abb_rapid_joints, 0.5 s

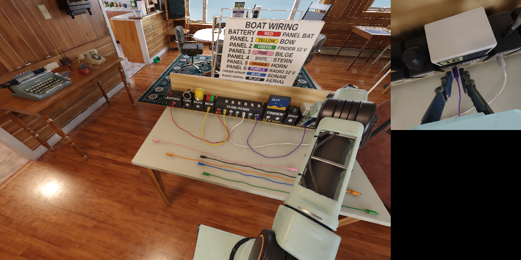R joints 20 64 -18 47 34 52 -42, 747 -314 70, 41 -1 -91, -1 -100 1, 22. Torso joints 300. Base. Camera -1 155 637, 68 17 -72, 24 -97 0
MoveAbsJ [20.3,63.6,-18.3,47.1,34.1,51.7,-42.1], vmax, fine, tool0;
g_MoveTo 22.1;
Set_torso [299.6];
Set_base [0.0,0.0,0.0];

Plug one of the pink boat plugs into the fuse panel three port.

MoveAbsJ [8.5,44.8,-26.7,77.7,32.5,39.7,-25.2], vmax, fine, tool0;
Set_base [0.2,0.0,0.0];
